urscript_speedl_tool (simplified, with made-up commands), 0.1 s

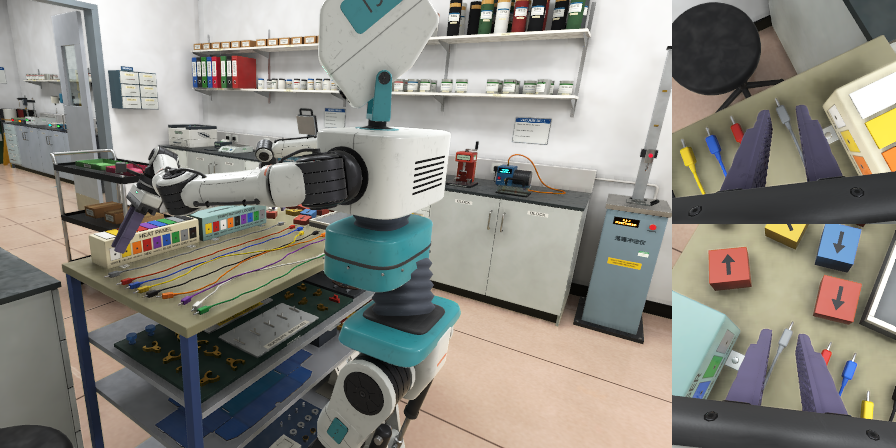R -208 388 1552, 11 87 48, 95 4 -30, 27. L -565 387 1042, -42 87 -27, -60 -4 80, 27. Base. Camera 471, 1 28 96, 100 -4 0

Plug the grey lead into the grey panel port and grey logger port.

right: speedl(in_tool([-0.003, 0.009, 0.084, -0.23, 0.04, 0.45]), a=5)
right: rq_move(201)
left: speedl(in_tool([-0.006, -0.007, 0.085, 0.20, 0.00, -0.41]), a=5)
left: rq_move(201)
set_base([0.000, 0.000, 0.00])
